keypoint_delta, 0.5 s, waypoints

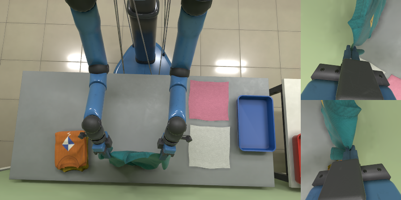R -198 1125 -72, 17 78 -60, -10 -59 -80, 4. L 63 1107 -78, -22 77 -59, -3 60 80, 6. Base. Camera 1452, 1 99 17, 100 -1 0

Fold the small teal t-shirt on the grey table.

R501534556500499499501505506 L503536559499498498499504505 B500500500
